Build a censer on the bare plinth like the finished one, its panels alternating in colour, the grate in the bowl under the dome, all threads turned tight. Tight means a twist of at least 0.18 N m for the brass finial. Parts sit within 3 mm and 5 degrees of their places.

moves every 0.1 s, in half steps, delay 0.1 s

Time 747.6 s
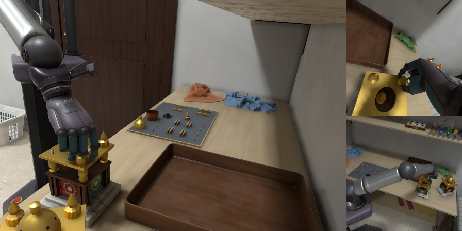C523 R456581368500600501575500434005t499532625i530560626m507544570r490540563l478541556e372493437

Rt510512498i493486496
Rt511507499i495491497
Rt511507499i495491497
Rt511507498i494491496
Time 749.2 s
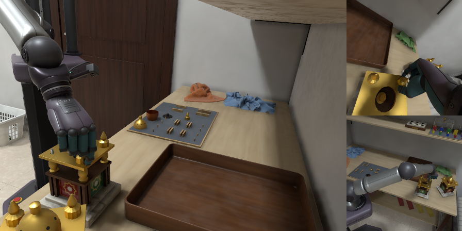C523 R456581368500600501575500434016t512525625i519567626m507544570r490540563l478541556e372493437

Rt489508499i509492499
Rt498509499i503491499
Rt506511499i496489498
Rt510512499i493487497
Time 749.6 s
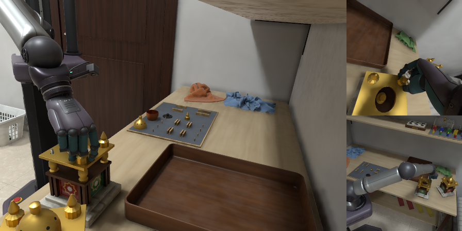C523 R456581368500600500575500434003t500534624i530559626m507544570r490540563l478541556e372493437

Rt511508500i494490497
Rt511507499i495491496
Ri494491496
Rt512508498
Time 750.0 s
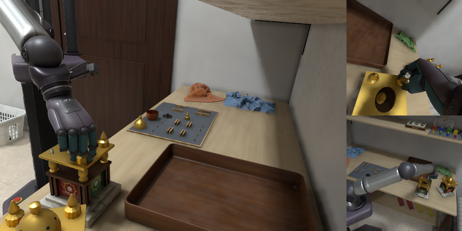C523 R456581368500600500575500434003t503534625i527558626m507544570r490540563l478541556e372493437

Rt512509498i493491496
Rt513510497
Rt513511497i495489496
Rt512512496i496488496
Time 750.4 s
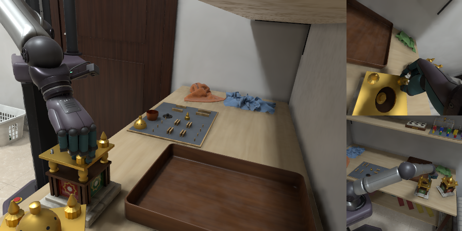C523 R456581368500600501575500434008t509530625i520562626m507544570r490540563l478541556e372493437

hold
Rt504499499i496501499
Rt502497500i498504500
Rt501496500i500504500
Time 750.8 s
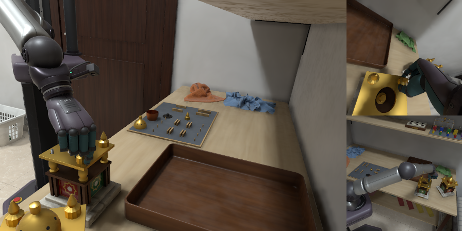C523 R456581368500600500575500434012t514527625i515564626m507544570r490540563l478541556e372493437

Rt497497500i504503500
Rt490500500i509500500
Rt486505500i513496500
Rt487507500i512493500
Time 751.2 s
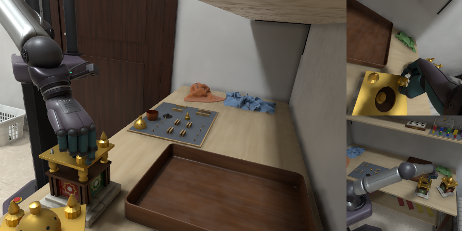C523 R456581368500600501575500434014t506526625i524566626m507544570r490540563l478541556e372493437

Rt494509499i506492499
Rt503511499i498490498
Rt509513499i493487497
Rt511508500
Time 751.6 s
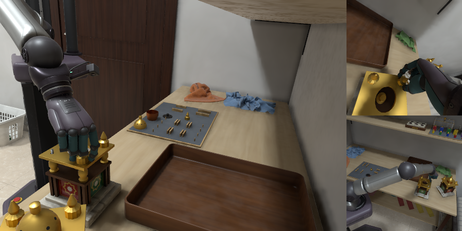C523 R456581368500600501575500434001t501535624i529558625m507544570r490540563l478541556e372493437

Rt511507499i495491497
Ri495491497
Rt511508498i494491496
Rt512508498i494491496
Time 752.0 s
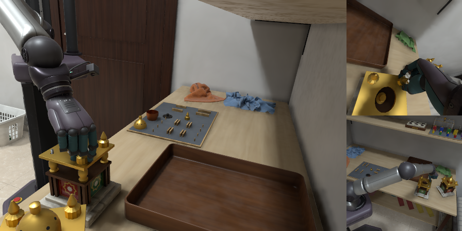C523 R456581368500600500575500434003t503533625i526558626m507544570r490540563l478541556e372493437

Rt513509497i494491495
Rt513510497i495490496
Rt512512497i495489496
Rt510513496i496488496
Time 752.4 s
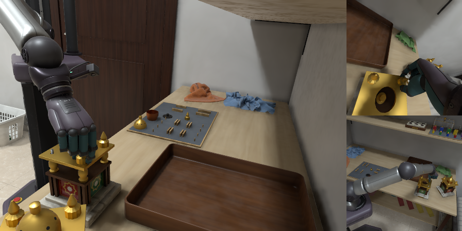C523 R456581368500600501575500434009t510529625i520562626m507544570r490540563l478541556e372493437

Rt505500500i496500500
Rt503498500i498502500
Rt502496500i499504500
Rt499497499i502503499
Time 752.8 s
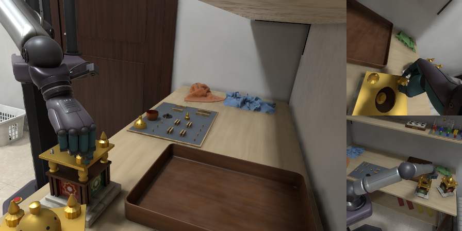C523 R456581368500600500575500434013t514527625i515565626m507544570r490540563l478541556e372493437

Rt493499499i507501499
Rt488503500i512497500
Rt486506500i513494500
Rt491508500i508493500
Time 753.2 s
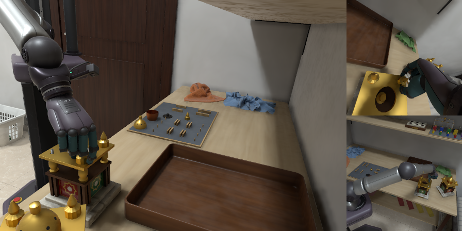C523 R456582368500600501575500434013t506527625i525565626m507544570r490540563l478541556e372493437

Rt499510500i501491499
Rt507512499i495488497
Rt510512498i493486496
Rt511507499i494491497
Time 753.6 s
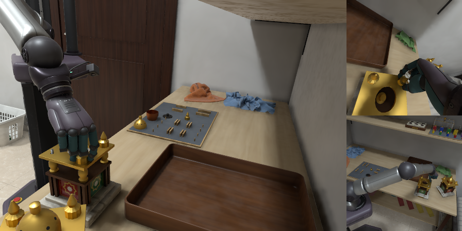C523 R456581368500600501575500434001t502535625i529557625m507544570r490540563l478541556e372493437

Rt511507499
Rt511507499i494491497
Rt512508498i494491496
Rt512509498i494491496
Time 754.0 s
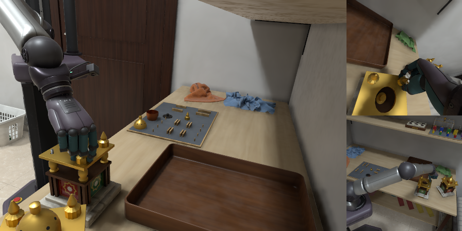C523 R456581368500600500575500434004t504533625i526559626m507544570r490540563l478541556e372493437

Rt513510497i494490496
Rt512511497i495489496
Rt512512496i496488496
hold
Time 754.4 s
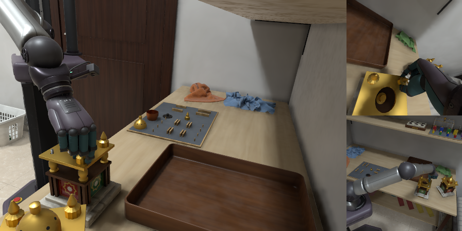C523 R456581368500600500575500434010t511529625i518562626m507544570r490540563l478541556e372493437

Rt504499499i498501499
Rt501496500i498504500
Ri500504500
Rt495498500i504502500
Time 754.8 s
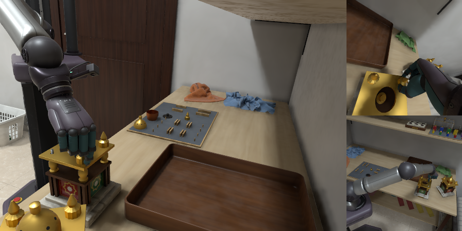C523 R456581368500600500575500434014t515526625i515566626m507544570r490540563l478541556e372493437

Rt489501500i510499500
Rt486505500i513495500
Rt488507500i512494500
Rt496509500i504492499
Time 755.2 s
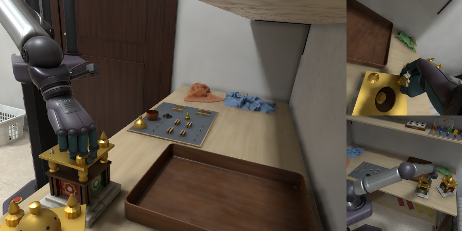C523 R456581368500600501575500434010t501529625i529563626m507544570r490540563l478541556e372493437

Rt504511499i497489498
Rt510513498i493487496
Rt511508500i493488497
Rt511508499
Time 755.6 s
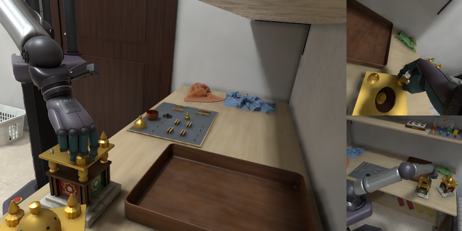C523 R456581368500600500575500434003t502534625i529560627m507544570r490540563l478541556e372493437

Rt511508499i494489496
Rt511508498i493489495
Rt512508498
Rt513509497i493488495
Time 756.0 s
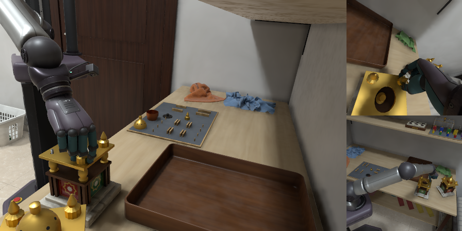C523 R456582367500600500575500434005t504533624i525562627m507544570r490540563l478541556e372493437

Ri494487495
Rt513510497i494486495
hold
Rt508499500i496498499
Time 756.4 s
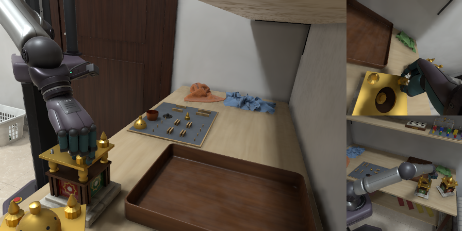C523 R456582368500600501575500434011t509529625i517565627m507544570r490540563l478541556e372493437

Rt506497500i498500499
Rt503495500i499504500
Rt498496500i502503500
Rt492499500i508500500
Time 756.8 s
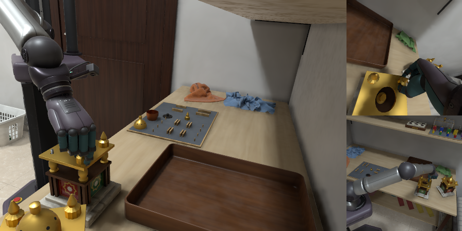C523 R456581368500600501575500434014t515526625i516566626m507544570r490540563l478541556e372493437

Rt487504500i513496500
Rt487507500i513493500
Rt492509499i507493499
Rt501510499i499491498
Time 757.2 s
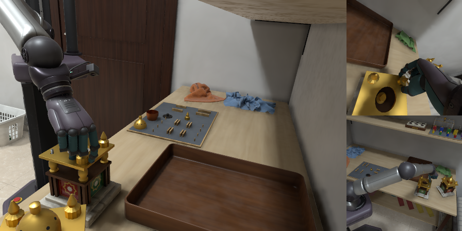C523 R456581368500600501575500434009t501529625i530562626m507544570r490540563l478541556e372493437

Rt508512499i494488497
Rt510512499i493487497
Rt511507500i495491498
Rt511507499i495492497
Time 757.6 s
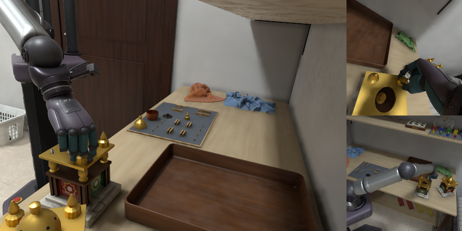C523 R456581368500600500575500434001t502535625i528557626m507544570r490540563l478541556e372493437

Ri494492496
Rt511508498
Rt512509497i494491496
Rt512510497i494490496
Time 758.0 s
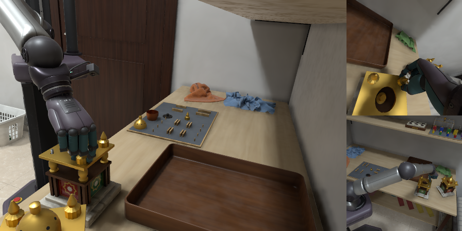C523 R456581368500600501575500434005t505532625i524560626m507544570r490540563l478541556e372493437

Rt512511497
Rt511512496i496488496
hold
Rt504510497i499491497
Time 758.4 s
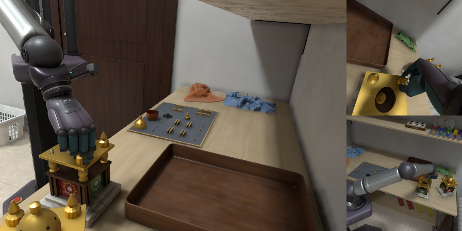C523 R456581368500600500575500434010t514529625i516563626m507544570r490540563l478541556e372493437

Rt501501499i500499499
Rt501496500i500505500
hold
hold
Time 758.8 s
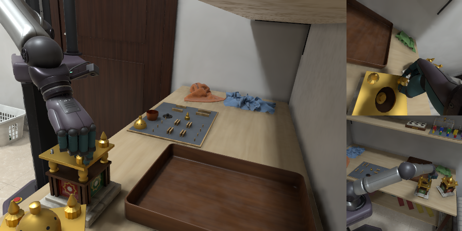C523 R456581368500600500575500434013t515527625i515565626m507544570r490540563l478541556e372493437

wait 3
Rm500500502r500500501l500500501
Rm499500502r500500502l500500502
Rm499500502
Rm499500502r500500502
Rt500506500i500492500m500499503l501498502
hold
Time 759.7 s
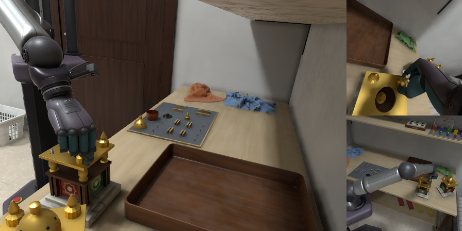C523 R456581368500600501575500434015t515526625i515567626m506544573r490540566l478541558e372493437

Rt500506500i501491499
Rt500502499
Rt500507498i501490497m500500499r500500499l500500499
Rt501511497i502486496m500500497r500500497l500500497
Rt501513496i502485495
Rm500500497r500500497
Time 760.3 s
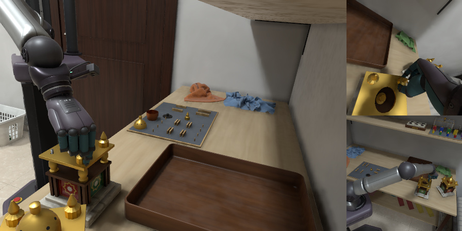C523 R456581368500600500575500434010t515528625i515563626m506543573r490540564l479539558e372493437

Rm500500497r500500497l501501498
Rm500500497l501501498
Rm500500497r500500497l501501498
Rm500500497r500500497l500500498
hold
Rm500500497r500501497l500500498
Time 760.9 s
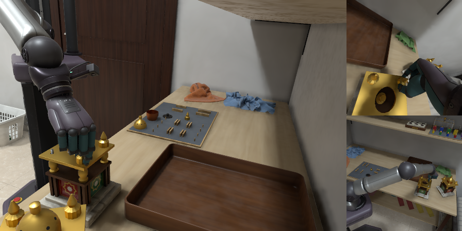C523 R456581368500600500575500433009t516529624i515562626m507544568r490540560l479540554e372493437

hold
Rm500500497l500501498
hold
Rt500512497m500501498r500501499l500501499
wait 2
Rt500507498i501493498m500499501r500499501l500500501
Rt500496500i500504500m500499503r500499502l500499502
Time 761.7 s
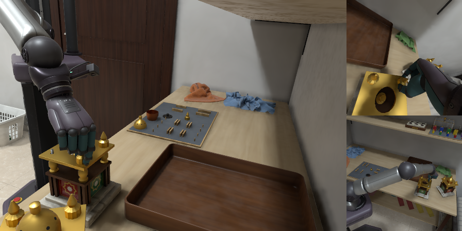C523 R456581368500600500575500433010t515529624i515563626m507545563r490542556l478541551e372493437

Rt499495500i501505500r500499503
Rt494497500i506503500m500500503r500500503l501499502
Rt488501500i511499500m500500502l501500502
Rt486506500i514494500m500500502r500500502
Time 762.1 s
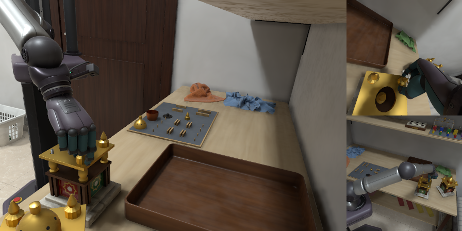C523 R456581368500600501575500434015t512525624i519567626m507544567r491541560l478540554e372493437

Rt490508500i510493500m500500502
Rt498509500i503491499r500499502l500500501
Rt506511499i496489498
Rt510512498i493487496m500500501
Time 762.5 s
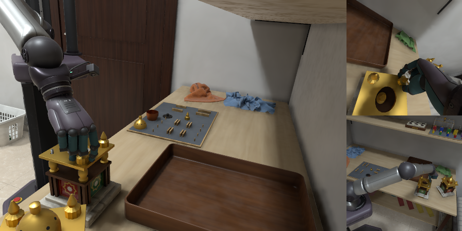C523 R456581368500600501575500434003t502534624i530559626m507544569r491540562l479540555e372493437

Rt511508499i493488497l500500501
Ri493489496m500500501
Rt510508499
Rt510508498i493488495
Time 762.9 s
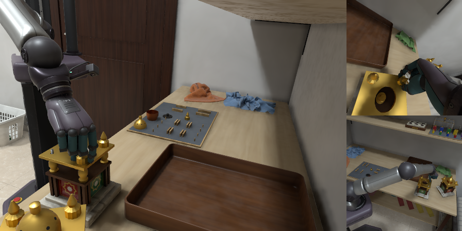C523 R456581367500600500575500434004t504533624i527561627m507544570r491540562l478540556e372493437

Rt512508497i493488495r500500501
Rt513509497i493488495m500500501
Rt513510497i494487495
Ri495486495
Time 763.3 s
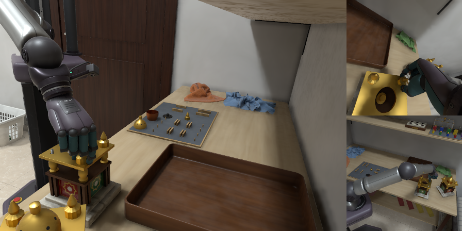C523 R456582368500600501575500434009t508530624i521564627m507544570r491540563l478540556e372493437

Rt510513496
Rt504499499i496498499
Rt501496500i498504500
Rt499495500i499505500
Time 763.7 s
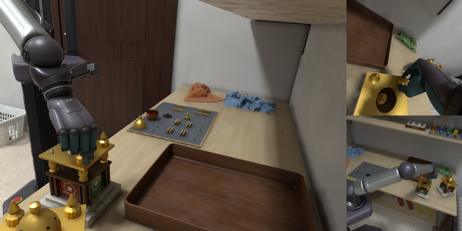C523 R456581368500600501575500434011t516527624i515564626m507544571r491540563l478540556e372493437

Rt496497500i504503500
Rt490500500i509500500
Rt486504500i513495500
Rt487507500i512493500
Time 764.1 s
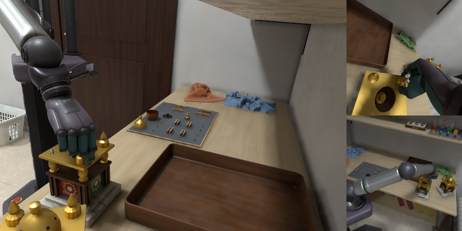C523 R456581368500600501575500434015t509525624i521566626m507544571r491540563l478540556e372493437

Rt494508500i506492500
Rt503511499i499490498
Rt509513499i493487497
Rt512509499
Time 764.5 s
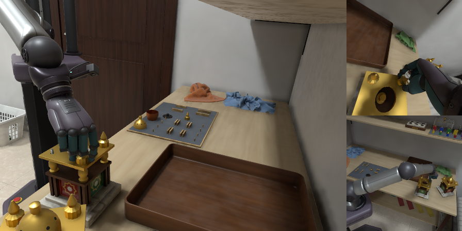C523 R456581368500600500575500434003t501534624i530559626m507544571r491540563l478540556e372493437

hold
Ri494489496
Rt510508498i493488495
Rt512509498i493488495
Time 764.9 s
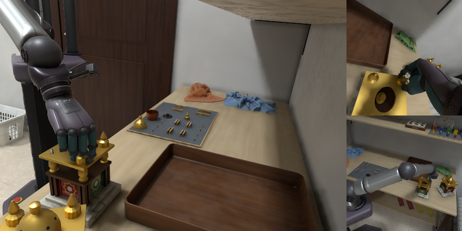C523 R456581368500600500575500434005t504532625i527561627m507544571r491540563l478540556e372493437

Rt512510497i493488495
Rt513511497i494487495
Rt512512496i495486495
Rt510513496i496485495
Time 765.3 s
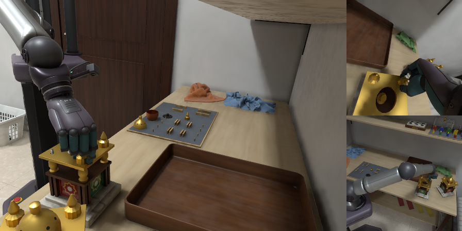C523 R456581368500600501575500434009t510529625i521564627m507544571r491540563l478540556e372493437

Rt504513496
Rt501507498i498491497
Rt499498499i498499499
Rt499494500i499505500
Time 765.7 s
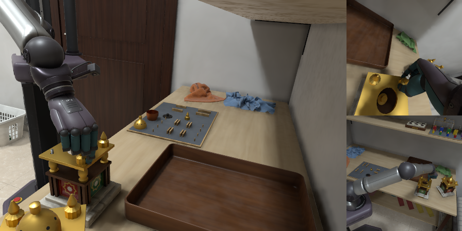C523 R457581368501600501575500434008t517530625i516562626m507544570r491540563l478540556e372494437

hold
hold
hold
hold
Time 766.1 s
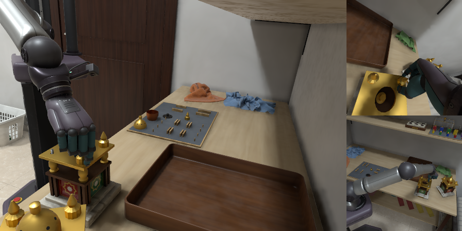C523 R456581368500600500575500433017t516524625i516567626m507544571r491540563l478540556e372493437

hold
Rt499501500i499501499m500500502r500500501l500499501
Ri499502499r500500502l500500502
Rt499503500i499499499m499500503r499500503l501499503
Rt500506500i501494500
Rt500506500i501495500
Rt500506500i501494500m500500501
